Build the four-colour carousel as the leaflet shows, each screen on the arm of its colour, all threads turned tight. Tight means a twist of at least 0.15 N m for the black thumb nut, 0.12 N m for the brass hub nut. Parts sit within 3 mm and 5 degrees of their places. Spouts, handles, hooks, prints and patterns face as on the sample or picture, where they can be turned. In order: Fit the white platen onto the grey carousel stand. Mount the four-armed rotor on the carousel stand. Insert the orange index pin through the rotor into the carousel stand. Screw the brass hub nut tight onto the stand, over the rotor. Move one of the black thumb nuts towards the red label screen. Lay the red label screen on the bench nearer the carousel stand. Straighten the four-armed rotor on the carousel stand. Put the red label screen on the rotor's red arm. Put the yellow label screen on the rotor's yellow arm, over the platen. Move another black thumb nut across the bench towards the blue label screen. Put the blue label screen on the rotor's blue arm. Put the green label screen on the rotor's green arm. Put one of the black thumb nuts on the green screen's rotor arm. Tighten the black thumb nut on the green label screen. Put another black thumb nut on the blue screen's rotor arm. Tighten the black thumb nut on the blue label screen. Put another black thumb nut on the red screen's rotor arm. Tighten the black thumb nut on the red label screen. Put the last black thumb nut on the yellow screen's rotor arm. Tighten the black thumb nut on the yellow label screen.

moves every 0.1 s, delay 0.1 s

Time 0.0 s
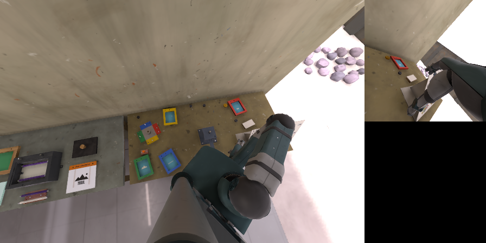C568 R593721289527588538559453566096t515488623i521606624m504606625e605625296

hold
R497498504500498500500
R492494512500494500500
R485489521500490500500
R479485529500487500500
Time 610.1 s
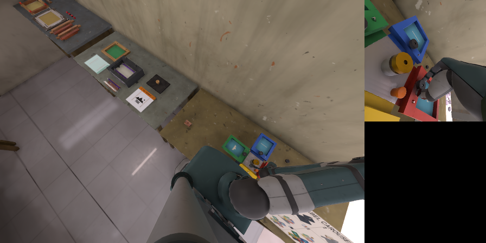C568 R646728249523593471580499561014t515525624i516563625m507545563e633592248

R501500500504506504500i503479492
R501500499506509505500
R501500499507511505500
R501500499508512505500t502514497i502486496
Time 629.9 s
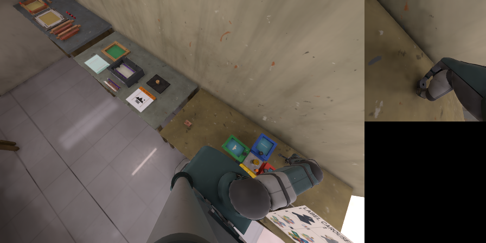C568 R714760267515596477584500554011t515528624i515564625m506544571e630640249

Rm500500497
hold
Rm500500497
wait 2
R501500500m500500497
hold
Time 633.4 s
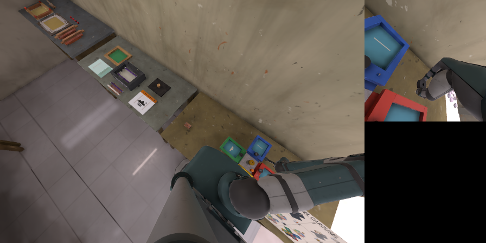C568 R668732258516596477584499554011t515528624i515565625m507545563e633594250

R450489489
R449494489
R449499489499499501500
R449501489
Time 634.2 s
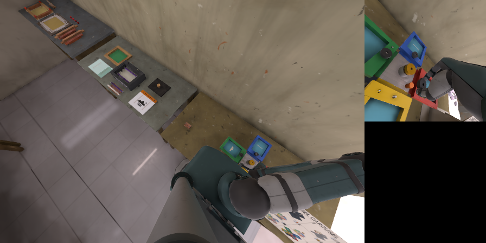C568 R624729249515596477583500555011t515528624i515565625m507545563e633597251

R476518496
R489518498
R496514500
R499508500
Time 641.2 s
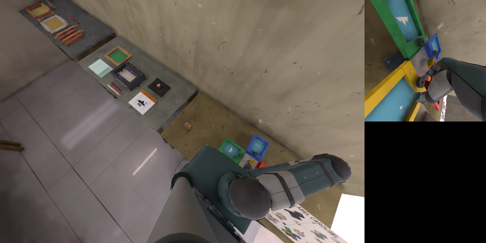C568 R616742246533587464563507577030t516516624i515577625m507543574e634620253

R498500490500504500500
R519500482500509500500
R517500495500504500500
R502500512500495500500
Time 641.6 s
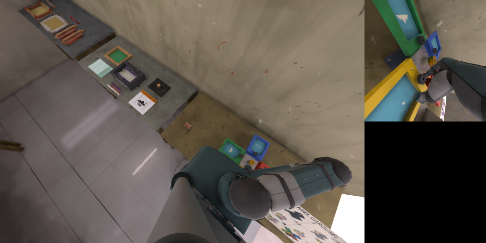C568 R617742242531587463568507573030t516516624i515578625m507543574e634621250

R486499515500493500500
R479500505500496500500
R498500490500504500500
R519500482500509500500
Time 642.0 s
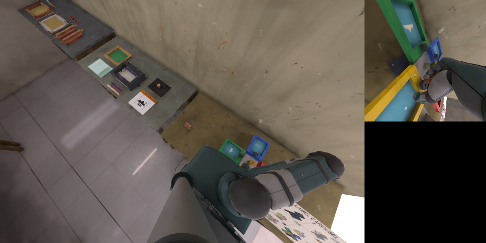C568 R612742245534587465563507578030t516516624i515577625m507543574e633622255

R518500495500504500500
R502500512500495500500
R485500515500492500500
R479500505
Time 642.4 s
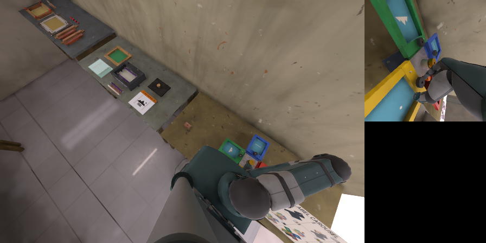C568 R616742246533587464563507577030t516516624i515577625m507543574e634620253

R498500489500504500500
R519500481500510500500
R518500495500504500500
R502500513500495500500
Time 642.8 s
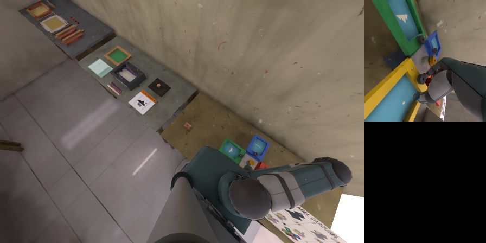C568 R616742242531587463568507573030t516516624i515578625m507543574e634621250

R485500515500492500500
R479500505
R498500489500504500500
R519500481500509500500
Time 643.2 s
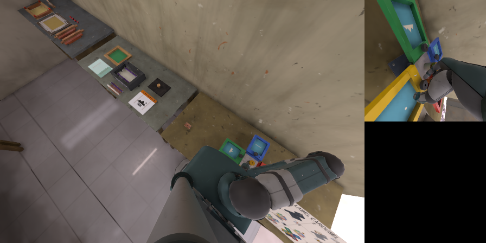C568 R612742245533587465562508578030t516516624i515577625m507543574e633622255

R518500495500504500500
R503500513500495500500
R486500515500493500500
R479500504500496500500
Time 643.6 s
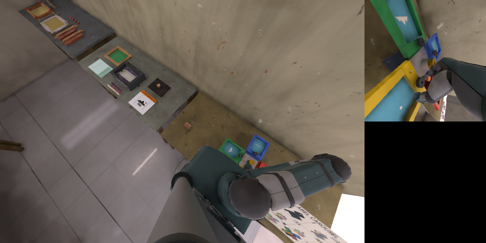C568 R616742246533587464563507577030t516516624i515577625m507543574e634620253

R497500489500504499500
R518500482500509500500
R517500496500503500500
R503500513500495500500
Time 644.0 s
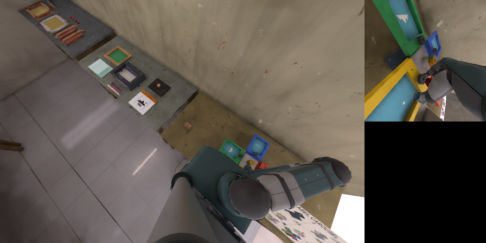C568 R616742242531587463568507573030t516516624i515578625m507543574e634621250

R486500514500493500500
R480500504
R498500489500504500500
R519500482500509500500
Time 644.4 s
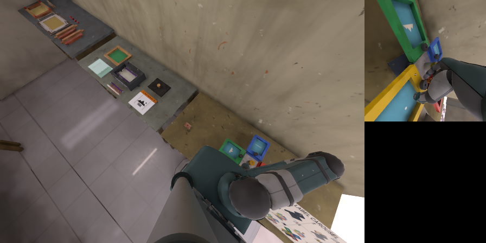C568 R612742245533587464563508578030t516516624i515577625m507543574e633622254

R517500496500503500500
R502500513500495500500
R486500515500493500500
R479500504
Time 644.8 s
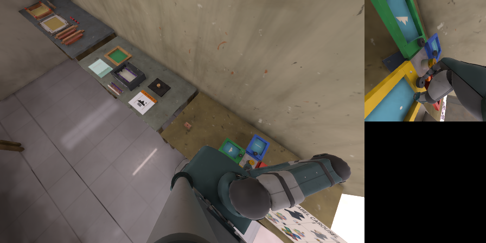C568 R616742246533587464563507577030t516516624i515577625m507543574e634620253

R498500489500504500500
R519500482500509500500
R518500495500504500500
R504500512500495500500
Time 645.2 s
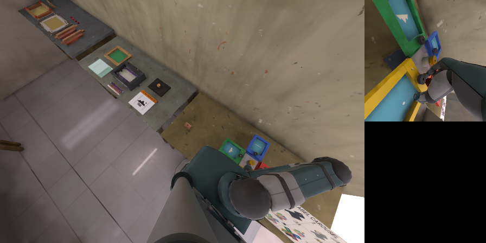C568 R617742242531587463568507573030t516516624i515578625m507543574e634621250

R498499515
R498500507500498500500
R500500500
hold
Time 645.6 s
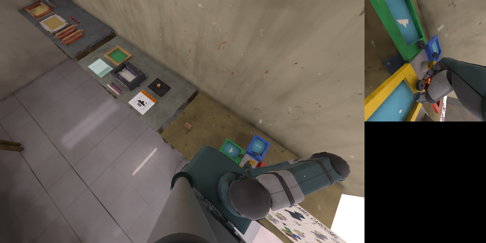C568 R617742246533587464563507577030t516516624i515577625m507543574e634619254

hold
hold
R499500501
hold
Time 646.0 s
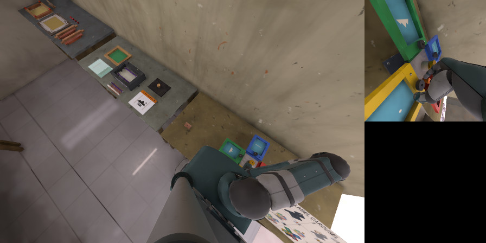C568 R617742246533587464563507577030t516516624i515577625m507543574e634619254

hold
R487500500500498499500
R479500497
R496499488500504500500
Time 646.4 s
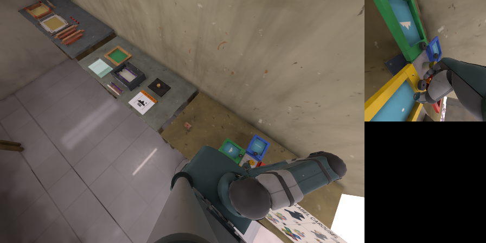C568 R613742246534587465562507578030t516516624i515577625m507543574e633621255

R518500482500509500500
R518500495500504500500
R503500511500495500500
R486500514500492500500
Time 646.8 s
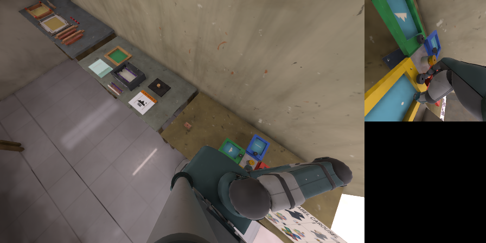C568 R616742245533587464565507576030t516516624i515577625m507543574e633620253

R479500505
R497500490500504500500
R519500482500509500500
R518500495500504500500
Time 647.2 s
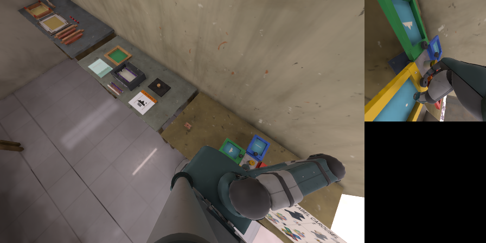C568 R614742243533587463565507575031t516516624i516581626m507543574e634623253

R503500512500495500500
R486500515500493500500
R479500505500496500500
R497500489500504500500
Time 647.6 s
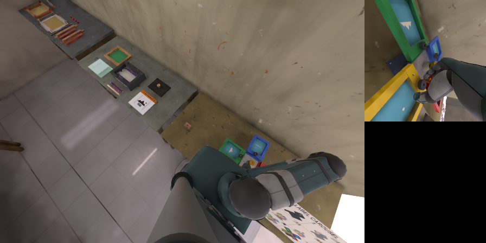C568 R613742245534587465562507578030t516516624i515577625m507543574e633621254

R519500481500509500500
R518500495500504500500
R503500512500495500500
R486500515500493500500
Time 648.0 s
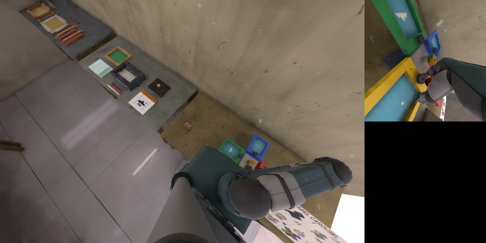C568 R616742244532587463566507575030t516516624i515578625m507543574e634621251

R479500505500496500500
R497500489500504500500
R519500482500509500500
R518500495500504500500
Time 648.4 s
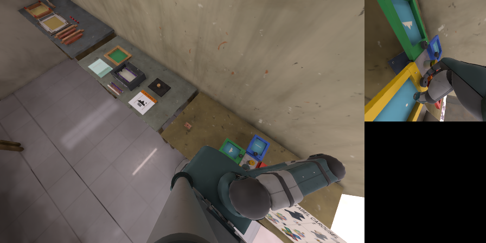C568 R614742243533587463566507575031t516516624i516581626m507543574e634623253

R502500512500495500500
R486500515500493500500
R479500505500496500500
R497500489500504500500
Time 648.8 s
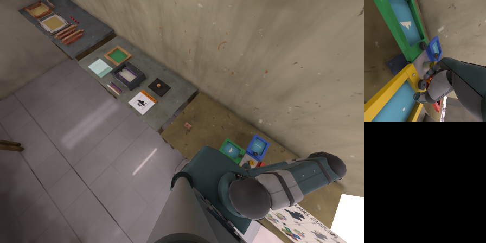C568 R613742245534587465562507578030t516516624i515577625m507543574e633621254

R519500482500509500500
R518500495500504500500
R503500512500495500500
R486500514500493500500
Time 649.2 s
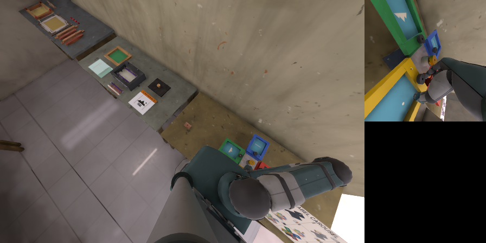C568 R616742244532587463566507575030t516516624i515578625m507543574e634621251

R479500505500496500500
R497500490500504500500
R519500482500509500500
R518500495500504500500
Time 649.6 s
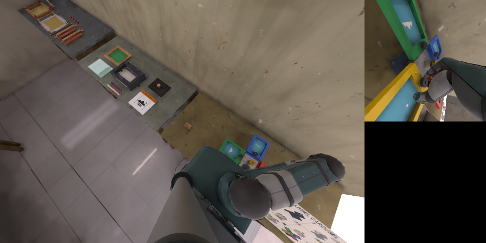C568 R614742243533587463566507575031t516516624i516581625m507543574e633623253

R503500512500495500500
R486500514500493500500
R479500504500496500500
R497500489500504500500
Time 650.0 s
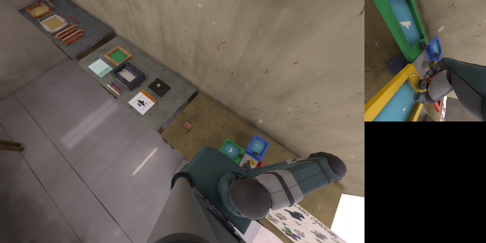C568 R613742245534587465562507578030t516516624i515577625m507543574e633621254

R519500482500509500500
R518500496500503500500
R503500512500495500500
R486500514500493500500
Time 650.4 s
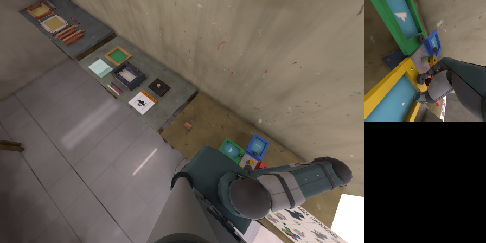C568 R616742244532587463566507575030t516516624i515578625m507543574e634621251

R479500504
R497500489500504500500
R519500482500509500500
R518500496500503500500
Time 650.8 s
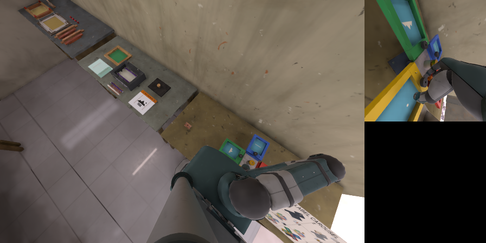C568 R614742243533587463566507575032t516516624i516581626m507543574e634623253

R502500512500495500500
R486500514500493500500
R480500504
R498500489500504500500
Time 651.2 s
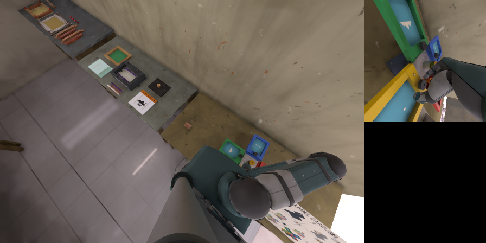C568 R613742245534587465562508578030t516516624i515577625m507543574e633621254

R519500482500509499500
R517500496500503500500
R502500512500495500500
R486500514500493500500
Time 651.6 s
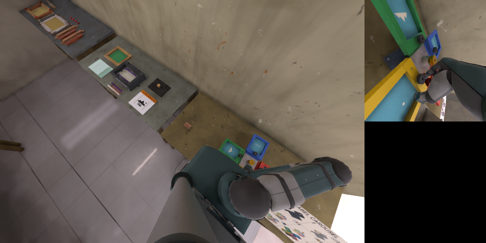C568 R616742244532587463566507575030t516516624i515578625m507543574e634621251

R479500505
R497500490500504500500
R519500482500509500500
R518500495500504500500
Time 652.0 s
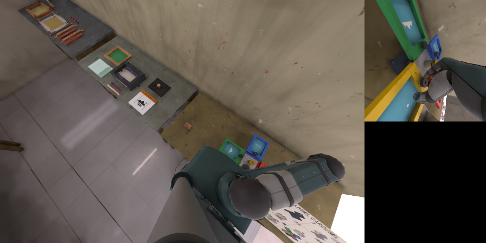C568 R614742243533587463565507575031t516516624i516581626m507543574e633623253

R505500512500495500500
R498499514
hold
R500500500
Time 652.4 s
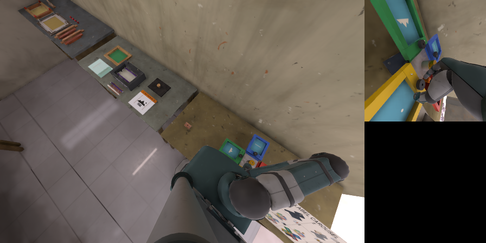C568 R616742245534587464563507577030t516516624i515577625m507543574e634620253

hold
hold
hold
R488500501500498500500
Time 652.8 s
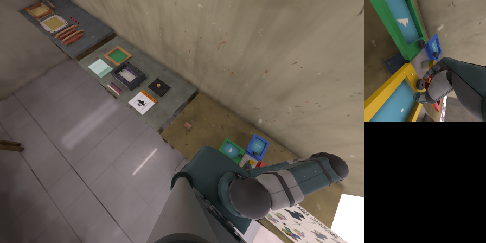C568 R616742246534587464563507577030t516516624i515577625m507543574e633620254

R480500499
R496500490500504500500
R518500483500509500500
R518500495500503500500
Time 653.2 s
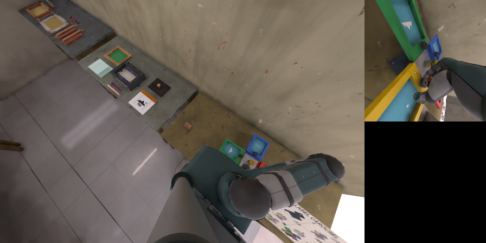C568 R614742243533587464565507575031t516516624i516580625m507543574e634623253

R503500511500494500500
R486500514500492500500
R479500505
R497500490500504500500
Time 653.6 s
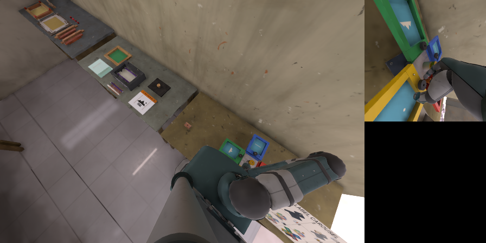C568 R613742246534587465562507578030t516516624i515577625m507543574e633622254

R519500482500509500500
R518500495500504500500
R503500512500495500500
R486500515500493500500
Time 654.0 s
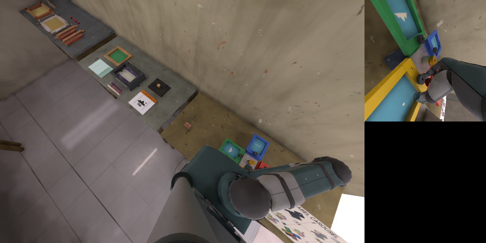C568 R616742244532587463566507575030t516516624i515578625m507543574e634621251

R479500504500496500500
R497500489500504500500
R519500482500509500500
R518500496500504500500
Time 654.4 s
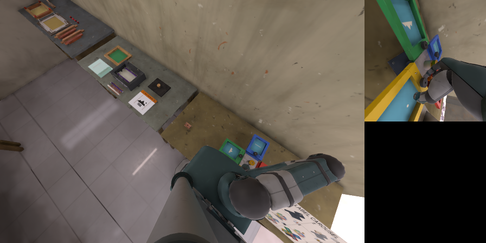C568 R614742243533587463565507576031t516516624i516580625m507543574e633623253

R502500512500495500500
R486500514500493500500
R479500504500496500500
R497500489500504500500
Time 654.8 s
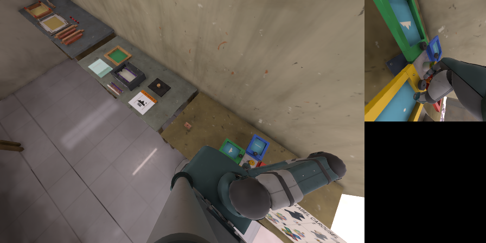C568 R613742245534587465562507578030t516516624i515577625m507543574e633622254

R519500482500509500500
R518500496500503500500
R503500513500495500500
R486500514500493500500
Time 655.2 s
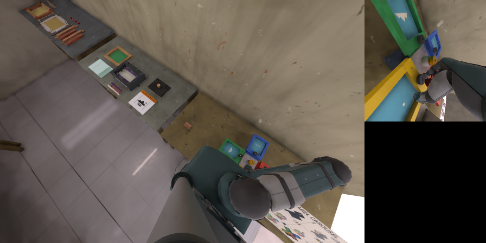C568 R616742244533587463565507575030t516516624i515578625m507543574e634621251

R479500504
R497500489500504500500
R519500482500509500500
R518500496500503500500
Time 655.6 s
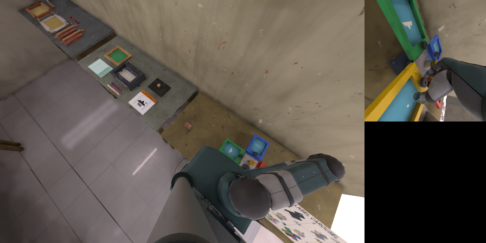C568 R614742243533587463565507575031t516516624i516581625m507543574e633623253

R503500512500495500500
R486500514500493500500
R479500504
R497500490500504500500
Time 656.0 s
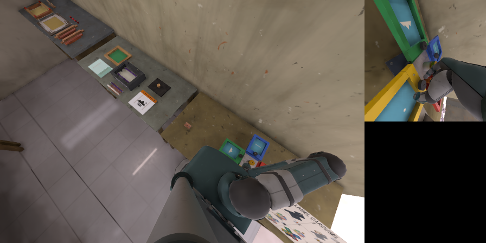C568 R613742245534587465562508578030t516516624i515577625m507543574e633621254

R519500482500509500500
R518500496500504500500
R505501512500495500500
R498500514
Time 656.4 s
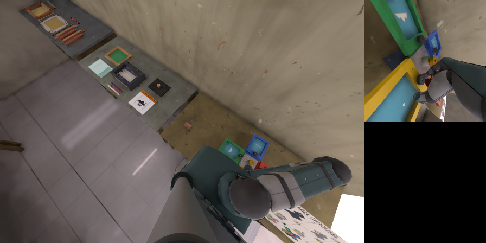C568 R616742244532587463566507575030t516516624i515578625m507543574e634621251

R498500507500498500500
hold
hold
hold
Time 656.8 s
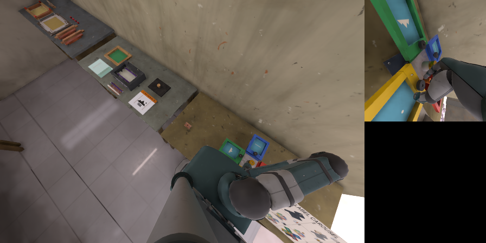C568 R616742246534587465563507578030t516516624i515577625m507543574e633620255

hold
R488499499500499500500
R480499496
R497499488500504499500
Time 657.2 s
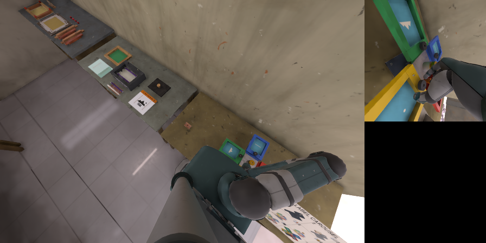C568 R613742246534587465562507578030t516516624i515577625m507543574e633621255

R518500483500509499500
R517500495500503500500
R503500511500495501500
R486500514500493500500
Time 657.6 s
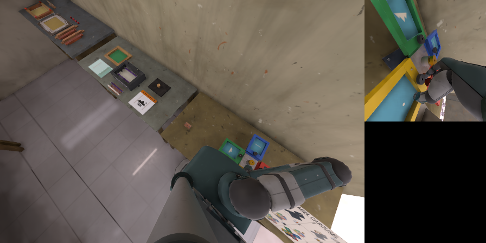C568 R616742244533587463566507575030t516516624i515578625m507543574e634621251

R479500505
R497500489500504500500
R519500481500509500500
R518500495500503500500
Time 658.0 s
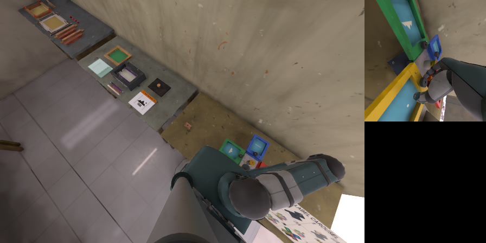C568 R614742243533587463566507575032t516516624i516582626m507543574e634623252

R503500512500495500500
R486500515500493500500
R479500505500496500500
R497500489500504500500
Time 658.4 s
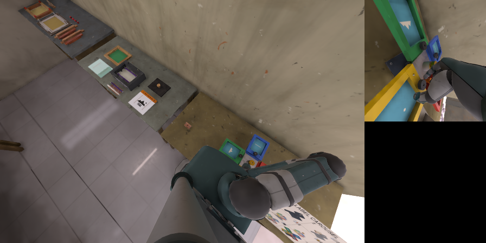C568 R613742245534587465562507578030t516516624i515577625m507543574e633622254

R519500481500509500500
R518500495500504500500
R505500512500495500500
R498500515500494500500
